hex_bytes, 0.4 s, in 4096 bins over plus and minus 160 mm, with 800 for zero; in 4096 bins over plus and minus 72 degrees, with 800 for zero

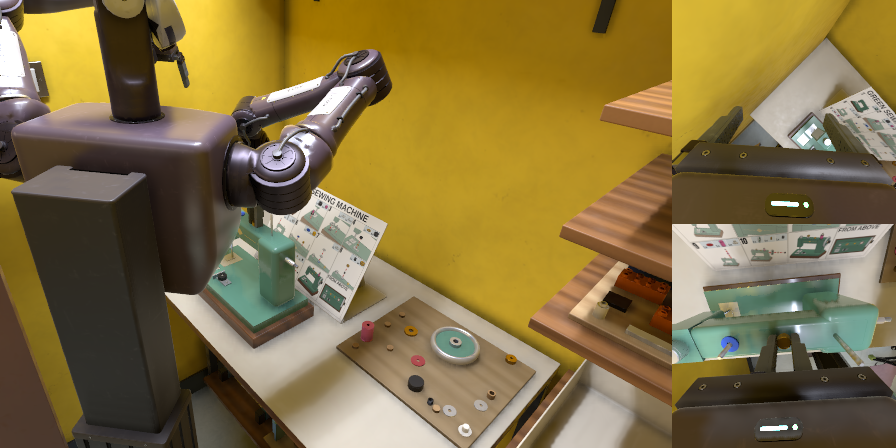R -179 563 1020, 0 100 0, 68 0 -73, 18. L -457 268 1257, 5 92 38, 99 -1 -11, 110. Base. Camera 822, 3 48 88, 100 -6 0

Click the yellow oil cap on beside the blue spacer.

7F78078028008008009E4800800800800800800000800800800
